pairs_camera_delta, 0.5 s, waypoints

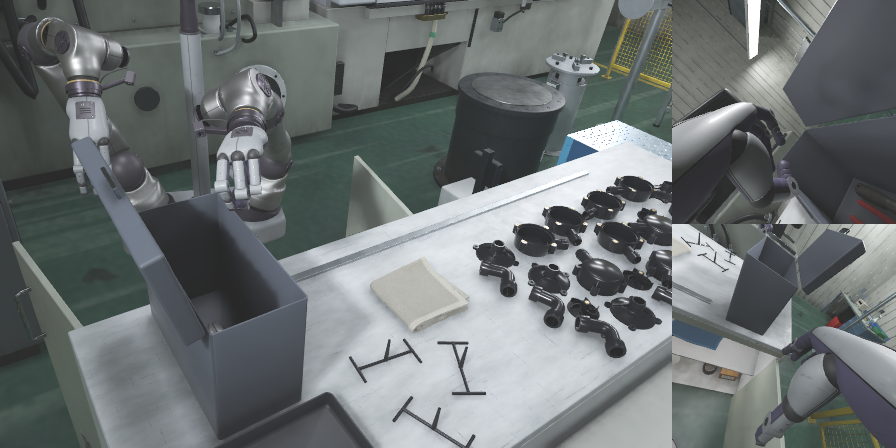R -470 -104 1095, -8 82 57, 29 57 -77, 106, tips 16 -12 136, 28 115 137, 5 116 138, -18 116 134. L -150 -14 838, 10 100 -1, -3 1 100, 6, tips 17 -31 112, 25 -71 115, 6 -36 98, -11 -31 88. Camera 764, 8 -82 -57

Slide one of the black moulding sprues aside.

R: position x=+0 y=+0 z=+0 rotation rx=+0.0 ry=+0.0 rz=+0.1 | L: position x=+80 y=+28 z=+21 rotation rx=+0.7 ry=-18.1 rz=+12.6 grip=-1 thumb thumb_x=+0 thumb_y=+0 thumb_z=+0 index index_x=+0 index_y=+1 index_z=+0 middle middle_x=+0 middle_y=+0 middle_z=+0 ring ring_x=+0 ring_y=+0 ring_z=-1
